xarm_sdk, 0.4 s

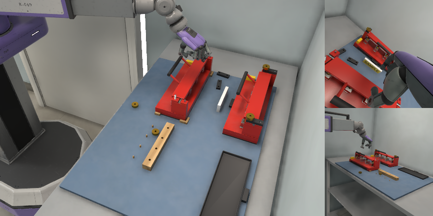R 788 262 174, 0 0 -100, 100 7 0, 29, tips 16 15 108, 15 82 111, 6 36 87, -8 31 78, -18 32 70. Base. Camera 1107 -622 820, -33 64 -69, 89 46 0
arm.set_servo_cartesian([787.9, 261.8, 174.1, -180.0, 0.2, 93.9])
arm.set_gripper_position(266)
arm.move_thumb(16.0, 15.1, 108.2)
arm.move_index(15.3, 82.2, 111.3)
arm.move_middle(6.2, 36.3, 86.7)
arm.move_ring(-8.5, 31.1, 78.2)
arm.move_little(-18.2, 32.4, 70.2)
base.move(0.0, 0.0, 0.0)

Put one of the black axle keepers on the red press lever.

arm.set_servo_cartesian([786.0, 261.8, 175.6, -180.0, 0.2, 93.9])
arm.set_gripper_position(128)
arm.move_thumb(17.6, 25.1, 104.1)
arm.move_index(17.4, 71.2, 105.6)
arm.move_middle(6.3, 36.0, 87.0)
arm.move_ring(-8.6, 30.9, 77.4)
arm.move_little(-18.0, 32.5, 70.8)
base.move(4.0, 0.0, 0.0)
